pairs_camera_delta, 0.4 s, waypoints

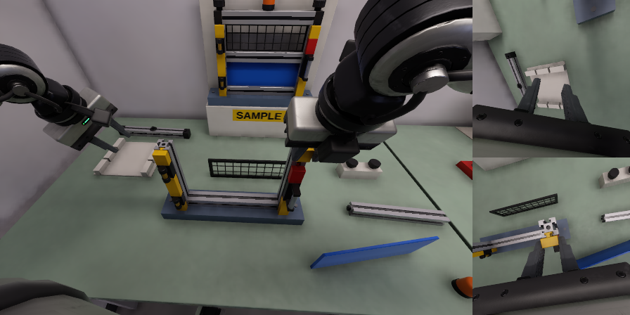R 122 -6 316, 2 36 93, 100 4 -3, 25. L -291 -42 446, 11 35 93, -52 82 -25, 37. Base. Head 15 45. Camera 479, 0 -71 -71

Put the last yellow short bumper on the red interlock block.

R: position x=+0 y=+6 z=+6 grip=-24 | L: position x=+0 y=+0 z=+0 | base forward=+0 left=+0 turn_left=+0.0
